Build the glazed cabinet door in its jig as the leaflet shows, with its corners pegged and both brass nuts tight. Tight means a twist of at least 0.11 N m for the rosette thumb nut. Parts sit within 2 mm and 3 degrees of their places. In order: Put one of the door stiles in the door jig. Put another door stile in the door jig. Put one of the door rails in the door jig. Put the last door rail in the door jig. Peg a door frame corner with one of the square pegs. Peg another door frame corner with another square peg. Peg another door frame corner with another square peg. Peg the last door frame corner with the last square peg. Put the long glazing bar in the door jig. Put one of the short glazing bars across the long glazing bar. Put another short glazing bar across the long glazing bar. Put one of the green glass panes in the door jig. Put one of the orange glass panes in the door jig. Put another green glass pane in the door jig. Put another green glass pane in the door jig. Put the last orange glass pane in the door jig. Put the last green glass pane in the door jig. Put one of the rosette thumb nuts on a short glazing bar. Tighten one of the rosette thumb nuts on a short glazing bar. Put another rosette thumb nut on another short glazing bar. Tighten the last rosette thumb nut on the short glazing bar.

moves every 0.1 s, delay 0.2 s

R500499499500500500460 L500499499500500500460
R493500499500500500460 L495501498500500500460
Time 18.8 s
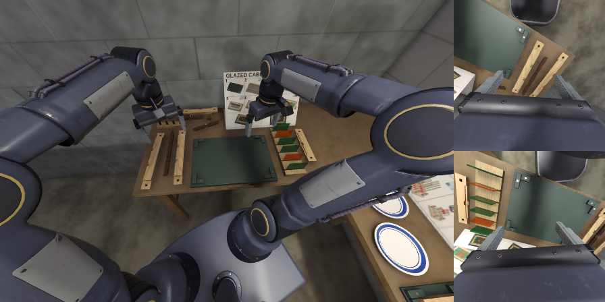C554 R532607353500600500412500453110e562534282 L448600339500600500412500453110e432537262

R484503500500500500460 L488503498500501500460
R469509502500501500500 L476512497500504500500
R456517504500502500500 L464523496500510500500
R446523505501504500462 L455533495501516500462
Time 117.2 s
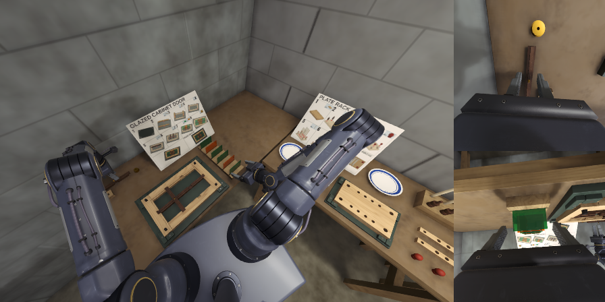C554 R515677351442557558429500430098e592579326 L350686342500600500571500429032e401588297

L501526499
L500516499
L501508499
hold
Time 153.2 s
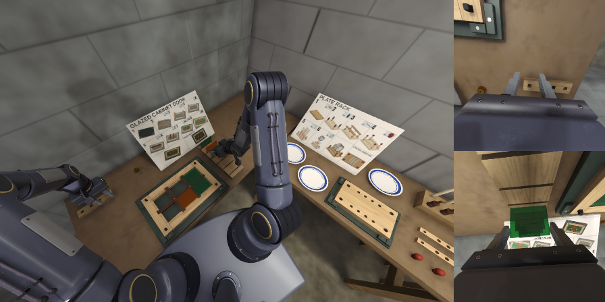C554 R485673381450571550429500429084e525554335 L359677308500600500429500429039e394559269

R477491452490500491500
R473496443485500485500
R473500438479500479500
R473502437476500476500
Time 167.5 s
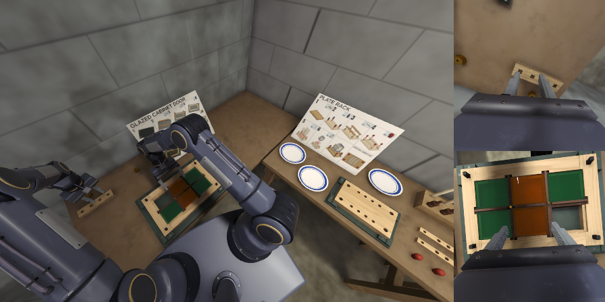C554 R437679335531590469429500430091e476580326 L343679313500600499479499402039e391568275

R531498551523500523500 L477507506500460501500
R529498552528500527500 L477507506501460501500
R526498549529500528500 L476508507501461501500
R523497545527500527500 L475509507500463500500
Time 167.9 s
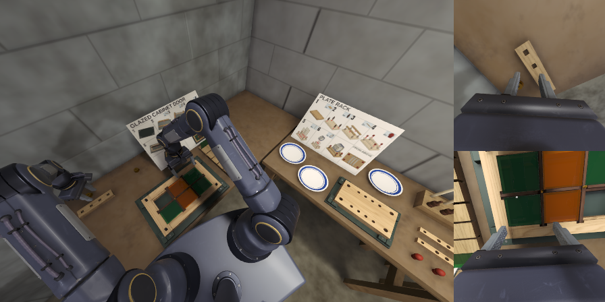C554 R449679356498600502429500430098e492562328 L332682315500600500536500407039e388579280

R524497546527500527500 L474511507500468500500
R523496545527500527500 L476512506500480501500
R524494545528500527500e511511519 L480511505501489501500
R528494548526500525500e523524536 L489506503
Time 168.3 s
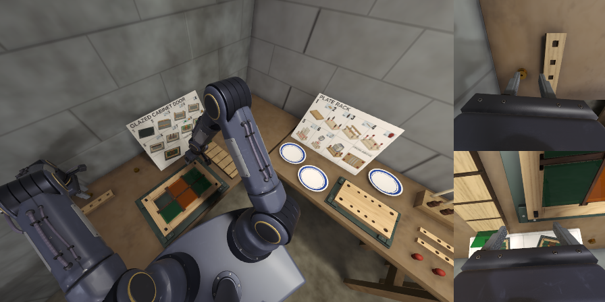C554 R457678373465587535429499430098e501556328 L323687318500600499568499427039e383593283

R533496551523500522500e531532542
R529500541515500515500
R521502527507500507500 L502499499
R510501513 L501499499500500500500
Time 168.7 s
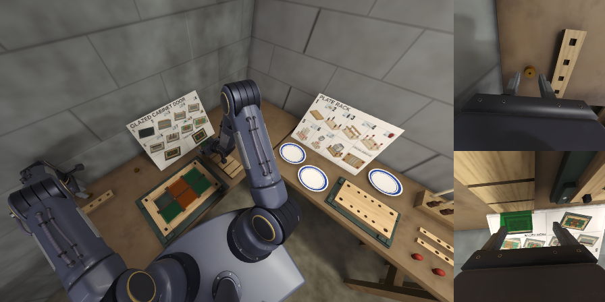C554 R470677393442558558429500429098e511566341 L320689319500600500571500429039e381598282

hold
hold
hold
hold
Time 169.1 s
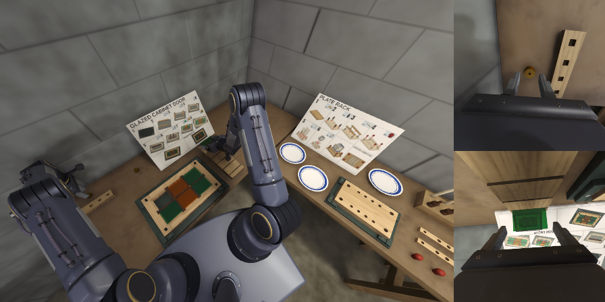C554 R472677395442557558429500429098e514568344 L320689319500600500571500429039e382598282

R500500501 L501499499
R495505505
R490509509
R490510509
R493507507 L501499499
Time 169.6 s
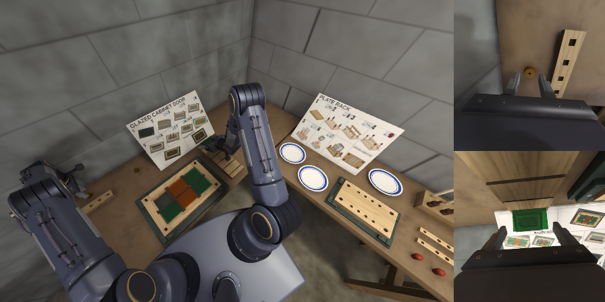C554 R470679397442557558429500429098e513570345 L320689319500600500571500429039e382598282

hold
hold
hold
R501499499500500500482
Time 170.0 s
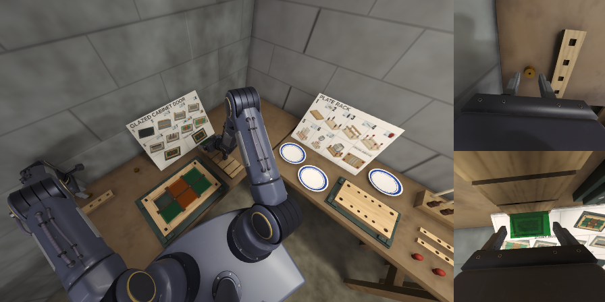C554 R467681399442557558429500429098e511572346 L320689319500600500571500429039e382598282

hold
hold
hold
hold
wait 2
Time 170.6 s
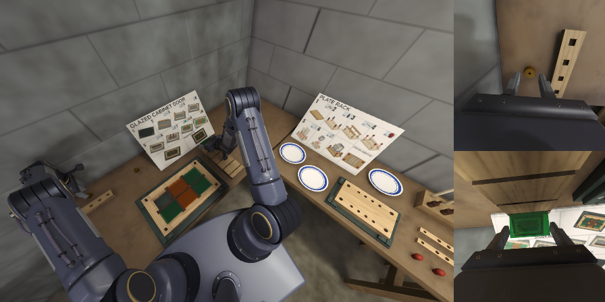C554 R467681399442557558429500429084e511572346 L320689319500600500571500429039e382598282

R500499500500500500495
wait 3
R501496499
R501492499
R501488499
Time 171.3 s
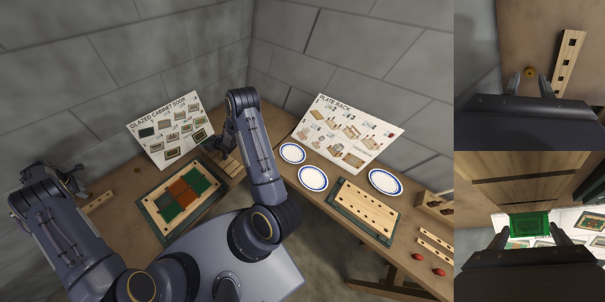C554 R467681399442557558429500429084e512572345 L320689319500600500571500429039e382598282

R501486500
R501484500
R500482498
R494481493
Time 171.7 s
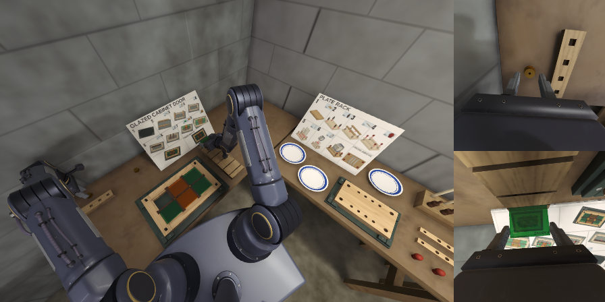C554 R467675399442557558429500429084e514567343 L320689319500600500571500429039e382598282

R486482485499500499500
R474486473495500495500
R464490463491500491500
R457496454484500484500
